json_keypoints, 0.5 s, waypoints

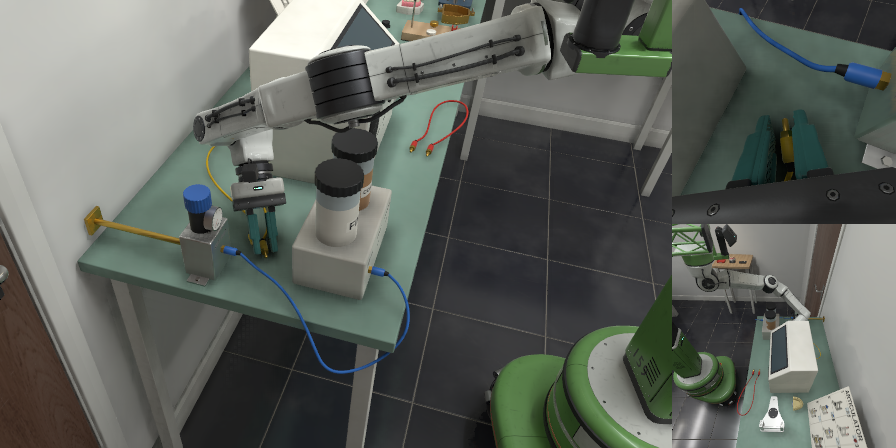R 818 -15 880, -19 66 -73, 96 27 0, 21. Base. Camera 703 765 1644, -1 -74 -67, -100 -2 4
{"arm": {"points": [840.1, -94.1, 967.4, 798.2, -20.8, 879.8, 837.2, -9.7, 879.8]}, "base": [0.0, 0.0, 0.000]}

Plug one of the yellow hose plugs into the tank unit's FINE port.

{"arm": {"points": [844.8, -112.2, 967.0, 803.0, -38.9, 879.3, 842.0, -27.8, 879.3]}, "base": [-0.2, -0.1, 0.000]}
